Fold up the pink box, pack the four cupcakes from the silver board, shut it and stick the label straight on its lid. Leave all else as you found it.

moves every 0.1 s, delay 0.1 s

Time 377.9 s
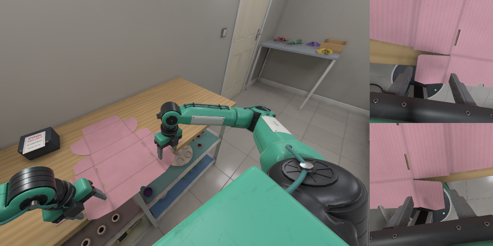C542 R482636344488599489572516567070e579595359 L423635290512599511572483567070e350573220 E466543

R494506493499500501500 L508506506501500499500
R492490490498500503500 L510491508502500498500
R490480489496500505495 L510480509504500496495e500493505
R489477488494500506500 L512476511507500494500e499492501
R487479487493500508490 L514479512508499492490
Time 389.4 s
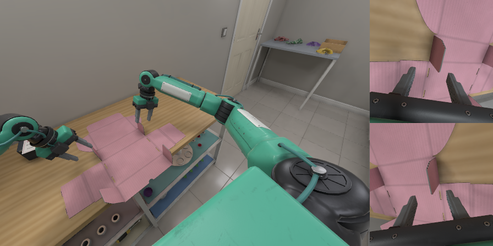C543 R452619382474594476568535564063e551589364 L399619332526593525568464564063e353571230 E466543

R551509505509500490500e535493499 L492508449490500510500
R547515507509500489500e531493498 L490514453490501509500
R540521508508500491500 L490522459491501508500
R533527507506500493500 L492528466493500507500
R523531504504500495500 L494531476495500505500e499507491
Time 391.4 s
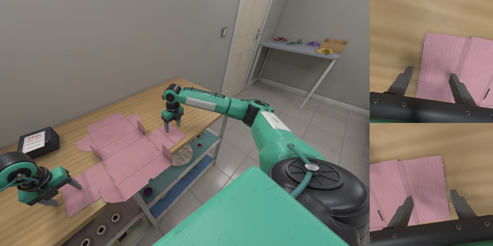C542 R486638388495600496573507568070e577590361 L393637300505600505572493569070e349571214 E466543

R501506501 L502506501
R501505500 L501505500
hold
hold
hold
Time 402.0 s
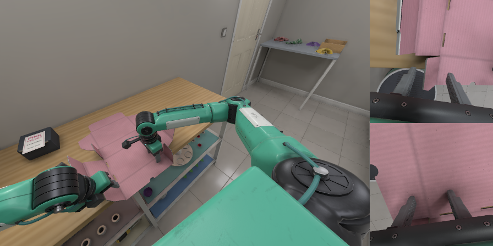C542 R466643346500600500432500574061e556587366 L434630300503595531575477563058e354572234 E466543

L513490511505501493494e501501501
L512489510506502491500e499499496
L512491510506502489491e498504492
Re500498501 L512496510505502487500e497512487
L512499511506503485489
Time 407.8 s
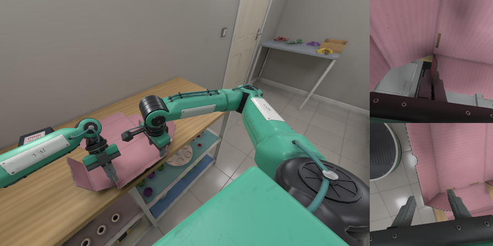C543 R473617337489599512433483572060e563575367 L435630311536578449577506563002e368576258 E466543

R491521494513500513500 L495504505485501486500e515512515
R491524498515500515482 L497504503489500490500e511504511
R492521501511500511500 L499504501495500495500e507501508
R494515502504500504486
R497508502
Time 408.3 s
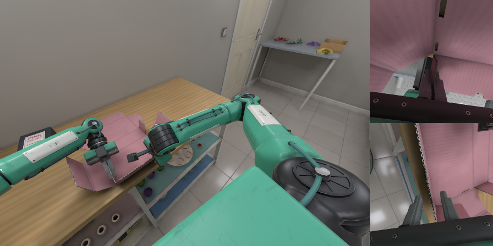C543 R469629336470590532439456566024e564584366 L432630314548557433580504560002e374580265 E466543

R499502501500500500480
R500500500
hold
hold
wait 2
L500504499500499500540
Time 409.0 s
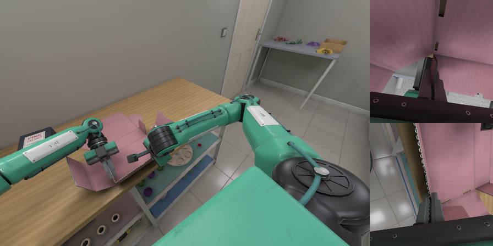C542 R468630337470590532439456566003e564585365 L432630314548557433580504560002e374580265 E466543

L500504499500499500540
L501503499500500500538
hold
hold
hold
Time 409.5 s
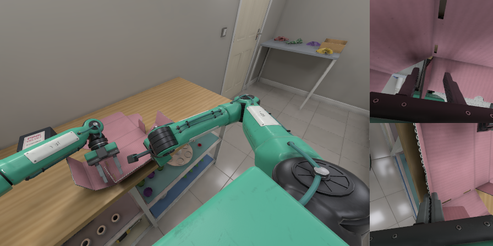C543 R468630337470590533439456566003e564585365 L433631314548557433579505561046e374580265 E466543

L497497502501499500500
L492494507501498500500
R499499500498500498500 L485492513503497500500
R498498501494500495500 L480490519506497501500
R496498503491500491500 L475489523508496503500
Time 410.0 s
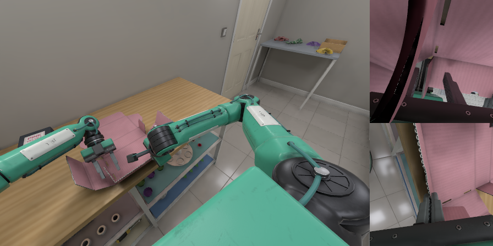C543 R468630337471591531438458566003e564585365 L428629318550559437577503563046e374579265 E466543

R495498505488500488500 L472490526511496505500
R494498506487500487500 L469494527512497505500e501484504
R494498505486500486500 L468497528513497504500
R495498505487500487500 L467502529512498501500
R495499504489500489500 L465506530511499498500
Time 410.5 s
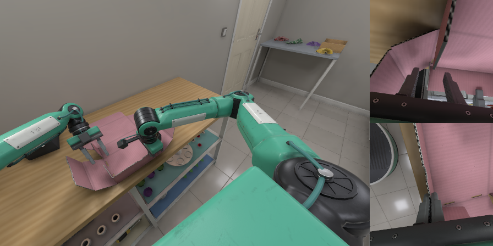C543 R465629340492599508432488573003e557581367 L412626333549574453573494568046e374572266 E466543

R497500502493500493500e487496501 L471510526507499497500
R499500500497500496500 L481511519
L491512512501500500489
L496515507
L498515504501501501478
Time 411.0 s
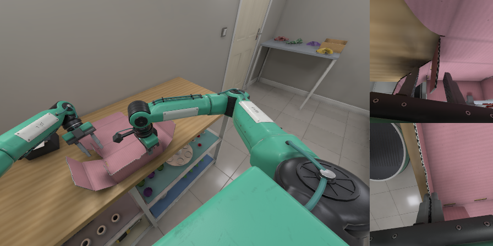C543 R464628341500600499432500573003e553580367 L401630344552576460572486568046e382574273 E466543

L499510502
L500504500500500500460
L500501498500499500460
hold
L500499498
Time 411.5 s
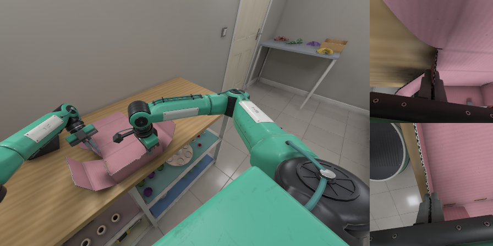C543 R464628341499600500432500573003e553580367 L400635346552576460572486568003e385576276 E466543

L501498498501500503500
L502497498503500507500
L503496497505500512500
L505494496508499518500
L506493496510498522500
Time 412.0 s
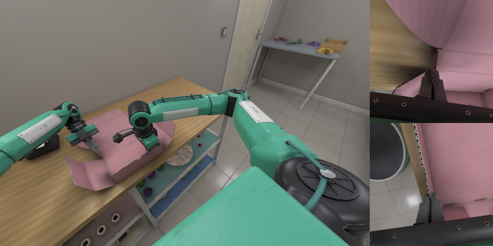C543 R464628341499600500432500573003e553580367 L401634345541584465573492567002e381574273 E466543

L507493496510498522500
L508494495511497522500
L508495494513497521500e489475491
L508495494515498520500e492476492
R500500499500500500500 L508496494515498519500
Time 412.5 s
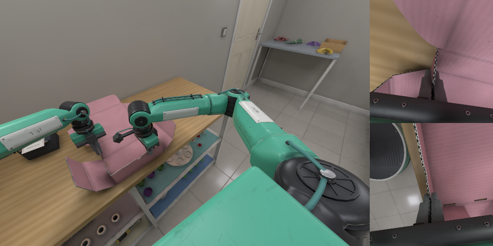C543 R464628341500600499432501573003e553580367 L404632343508598483570506571002e372561265 E466543

L508497493516499518500
L508498492517500517500
L508499492518501517500
L508500492518501517500
L508501492518502517500
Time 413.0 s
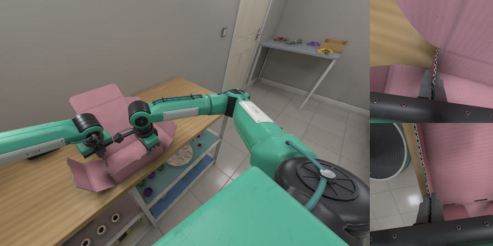C543 R465628341501600499432501573003e553580367 L408632340471594517565506575002e369551261 E466543

L508501492518502516500
L507503492518503516500
L507504492518504516500
L507504493516505515500
L506502494513505512500
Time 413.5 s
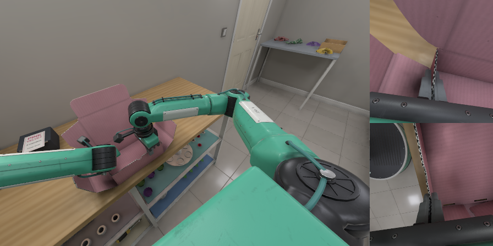C543 R465628341501600498431502573003e553580367 L411634336448571548568500574002e371551264 E466543

L505501496508504508500
hold
R497500501 L504503498504503503500
hold
L504503498
